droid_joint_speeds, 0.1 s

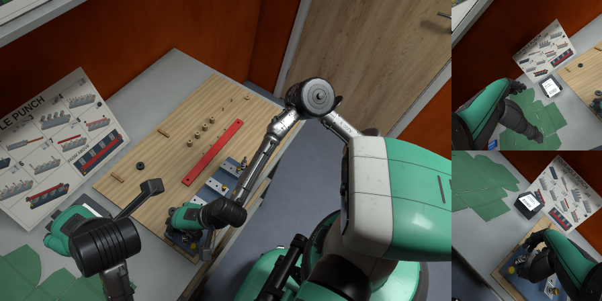R joints 129 0 -110 103 76 -62 97, 426 166 940, -2 5 -100, 97 25 -1, 40, tips 15 19 125, 24 75 125, 6 74 126, -10 40 66, -21 39 60. L joints 104 60 -41 96 75 -111 26, 491 339 1221, 0 0 -100, -100 0 0, 96, tips 15 12 123, 21 -106 124, 4 -106 125, -13 -107 122, -28 -104 102. Torso joints 206. Base. Camera 228 393 1813, 25 -50 -83, -83 -55 8

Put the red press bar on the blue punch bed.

[0.16, 0.28, 0.14, 0.08, 0.23, -0.10, -0.25, 0.58, 0.000, 0.000, 0.000, 0.000, 0.000, 0.000, 0.000, 0.000, 0.000, 0.000, 0.000, 0.000, 0.000, 0.000, 0.000, -0.01, 0.00, 0.00, 0.01, 0.00, 0.00, 0.01, 0.00, 0.000, 0.000, 0.000, 0.000, 0.000, 0.000, 0.000, 0.000, 0.000, 0.000, 0.000, 0.000, 0.000, 0.000, 0.000, 0.003, 0.000, 0.000, 0.00]
